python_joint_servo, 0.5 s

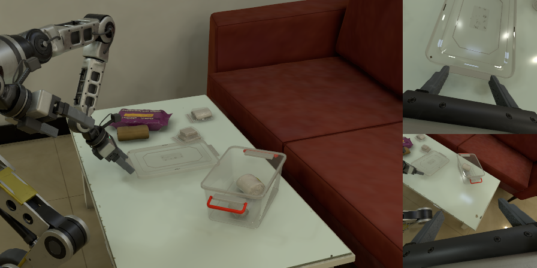R joints 57 33 -37 137 -107 85 -10, 357 -18 810, 34 69 -64, 92 -8 39, 110. L joints 21 89 -109 122 -27 -65 -26, 148 472 436, 43 44 -78, 72 -70 0, 81. Torso joints 121. Camera 1128 -915 1338, -41 80 -43, 89 45 -2
right.servo_j([1.000, 0.583, -0.643, 2.384, -1.870, 1.489, -0.180])
right.gripper.move(0.110)
left.servo_j([0.360, 1.562, -1.903, 2.137, -0.470, -1.130, -0.453])
left.gripper.move(0.081)
torso.move(0.121)

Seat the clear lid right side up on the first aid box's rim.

left.servo_j([0.516, 1.793, -1.621, 2.358, -0.010, -1.076, -0.814])
left.gripper.move(0.071)
